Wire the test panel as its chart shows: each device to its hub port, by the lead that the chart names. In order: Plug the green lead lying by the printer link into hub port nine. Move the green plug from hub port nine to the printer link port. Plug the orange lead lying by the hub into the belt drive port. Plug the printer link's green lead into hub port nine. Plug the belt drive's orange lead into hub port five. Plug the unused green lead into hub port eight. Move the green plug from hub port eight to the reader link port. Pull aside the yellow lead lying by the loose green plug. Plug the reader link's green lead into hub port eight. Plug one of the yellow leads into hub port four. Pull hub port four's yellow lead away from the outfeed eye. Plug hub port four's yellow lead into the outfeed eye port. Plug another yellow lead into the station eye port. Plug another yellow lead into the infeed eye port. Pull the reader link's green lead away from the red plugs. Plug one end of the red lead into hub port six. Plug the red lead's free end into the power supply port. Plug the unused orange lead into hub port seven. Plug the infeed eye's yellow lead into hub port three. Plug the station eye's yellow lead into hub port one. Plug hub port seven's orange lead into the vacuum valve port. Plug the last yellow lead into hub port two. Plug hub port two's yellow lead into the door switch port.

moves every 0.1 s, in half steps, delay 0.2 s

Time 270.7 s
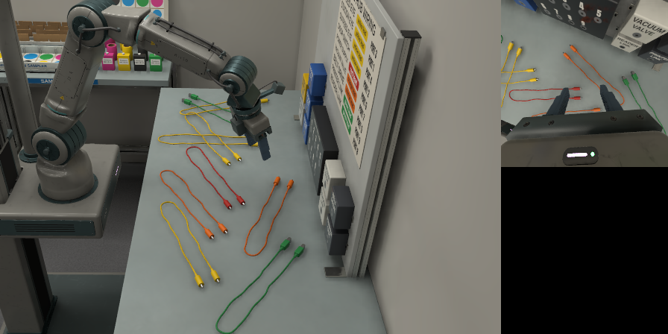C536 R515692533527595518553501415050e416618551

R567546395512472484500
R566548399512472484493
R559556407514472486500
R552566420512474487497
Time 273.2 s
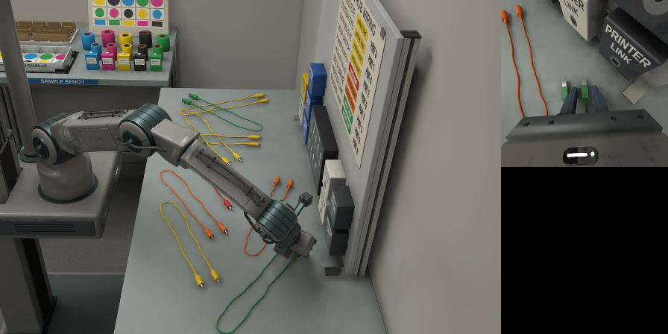C536 R540736495532582547583500444027e448664510

hold
hold
R500498500
R500490500
R500476500
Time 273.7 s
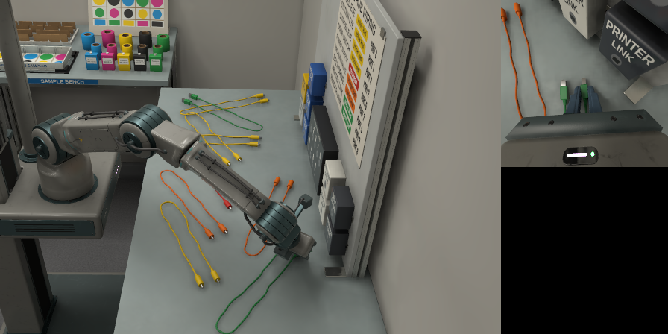C536 R540737495532582547583500444013e449664510

R499454501500504500500
R497434506502508504500
R493412524509518511500
R488408547516526521500
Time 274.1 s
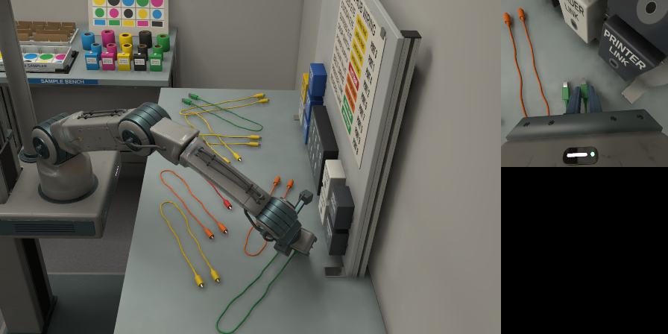C536 R540732495532582547583500444013e448662511

R483426573529534530500
R478456592539536537500
R475486601546538539500e492468528
R474498602548538537500e489470526
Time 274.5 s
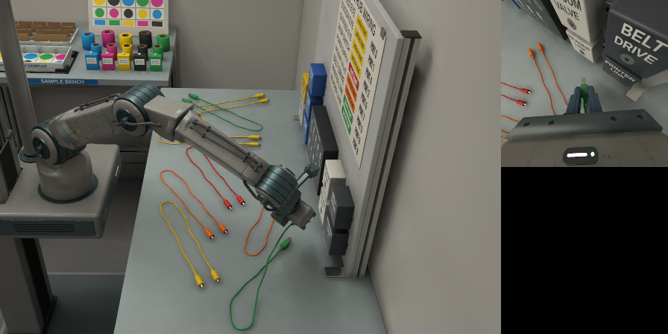C536 R538715503530581551571517431013e445653516

R474504602549538533500
R475506601553538528500
R475506601556538526500
R480508599557538521500
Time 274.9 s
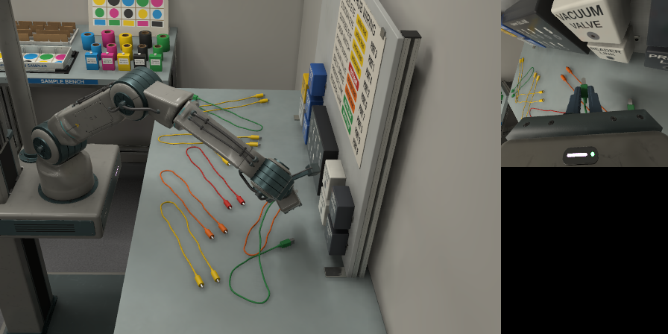C536 R532714524527568568542555428013e442646521

R490510595558538517500
R501512589560536513500
R519518573558530511500
R534522557554524507500
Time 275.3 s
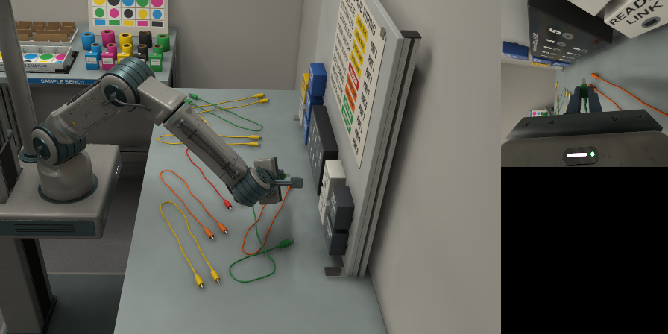C536 R528716545538543582513585449013e438642521

R545522534543516505500
R543518516530510501500
R533510506517506500500
R520506502508504500500
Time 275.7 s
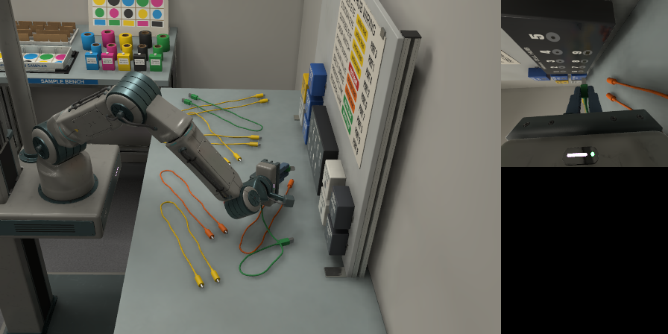C536 R534720557551515585501598482013e442650516

hold
R503500500503500500500
hold
hold
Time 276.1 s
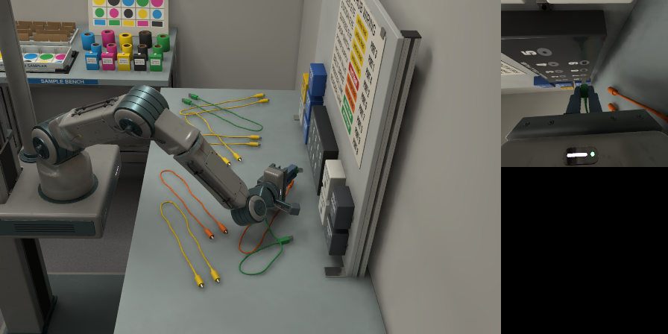C536 R539721558553508584500600491013e446655515

hold
R513504498506500500500
R525506497513502501500
R534508496514502500500
